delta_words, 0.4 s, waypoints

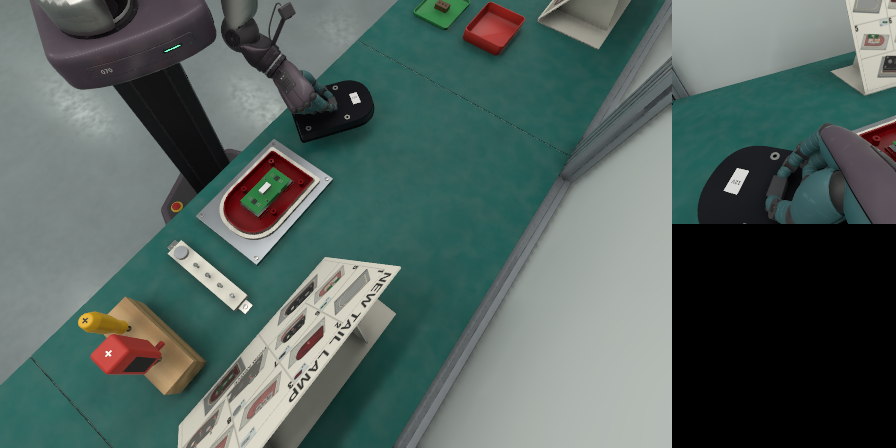R -16 660 589, 67 71 22, 30 0 -95, 10, tips 16 29 124, 15 64 125, 6 45 63, -10 43 56, -22 42 51. Base. Camera 753, 0 92 39, 100 0 0

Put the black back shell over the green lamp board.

R left 34 up 3 near 45 cw 31 close 10t502522493i504477492m500500500r500500500l500500500 B500500500
